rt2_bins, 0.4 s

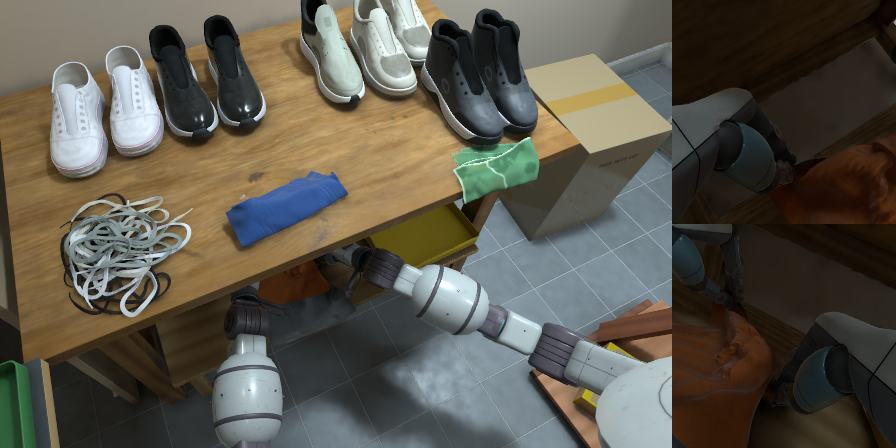R 939 97 383, 37 25 -89, 89 16 42, 0, tips 20 53 152, 30 63 155, 6 60 154. L 1008 258 445, 74 -21 -64, -62 18 -77, 0, tips 22 -47 154, 30 -64 155, 6 -61 153. Base. Camera 342 345 1495, 50 -25 -83, -43 -90 1

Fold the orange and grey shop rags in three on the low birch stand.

0 128 128 128 128 128 128 255 128 128 128 128 128 128 128 128 128 112 141 114 136 154 128 255 128 128 128 128 128 128 128 128 128 128 128 128
